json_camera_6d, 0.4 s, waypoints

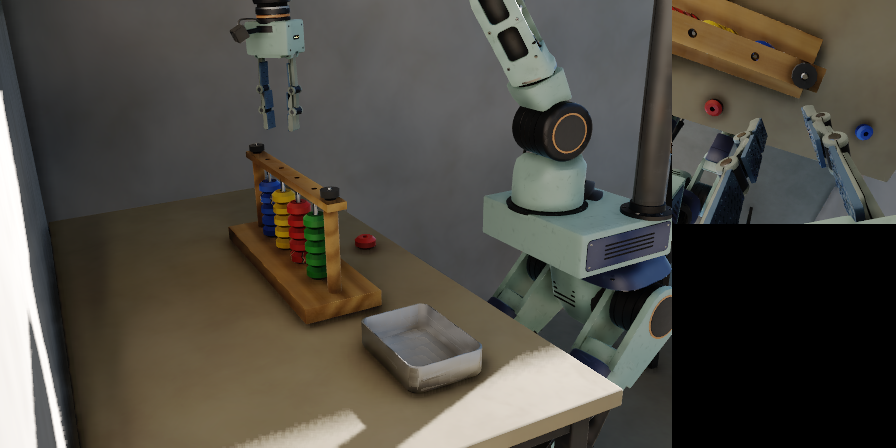R -107 -205 1290, 5 94 34, -86 -14 49, 44. Base. Camera 484, -5 -94 -34
{"arm": {"position": [-0.107, -0.205, 1.290], "rotation": [-0.504, 0.321, -0.802, -0.862, -0.135, 0.488], "gripper": 0.044}, "base": [0.000, 0.000, 0.000]}

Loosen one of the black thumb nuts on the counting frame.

{"arm": {"position": [-0.152, -0.192, 1.278], "rotation": [-0.892, 0.188, -0.411, -0.450, -0.297, 0.842], "gripper": 0.044}, "base": [0.000, 0.000, 0.000]}
